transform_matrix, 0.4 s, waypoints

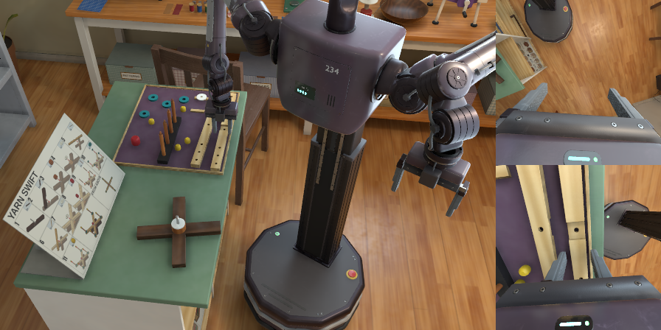R 31 -396 872, 0 0 -100, -45 89 0, 43. L 330 360 1291, 0 0 -100, 0 100 0, 110. Base. Camera 1098 418 2084, -58 -38 -72, -56 83 1
right matrix: -0.892 -0.451 -0.001 0.031 -0.451 0.892 0.002 -0.396 0.000 0.002 -1.000 0.872; gripper: 0.043
left matrix: -1.000 0.002 -0.002 0.330 0.002 1.000 -0.004 0.360 0.002 -0.004 -1.000 1.291; gripper: 0.110
base: 0.000 0.000 0.000

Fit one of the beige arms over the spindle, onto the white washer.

right matrix: -0.893 -0.451 -0.004 0.030 -0.451 0.893 -0.006 -0.396 0.006 -0.004 -1.000 0.850
left matrix: -1.000 0.002 -0.002 0.330 0.002 1.000 -0.003 0.360 0.002 -0.003 -1.000 1.291
